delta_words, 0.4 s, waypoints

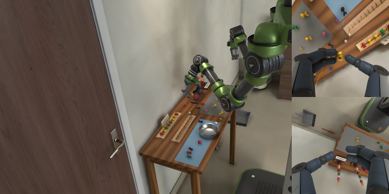R 529 852 1827, 0 100 0, -4 0 -100, 24, tips 0 -21 129, 12 20 130, -12 20 131. L 174 932 1520, 0 100 0, -97 0 -25, 18, tips 0 19 129, 12 -16 131, -12 -16 131. Base. Camera 1880, -8 51 86, 99 15 0

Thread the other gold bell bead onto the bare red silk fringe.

R right 0 close 1t500500500i500500500m500501500 L right 33 up 42 away 112 cw 10 close 15t500497499i500503499m500502499 B500500500
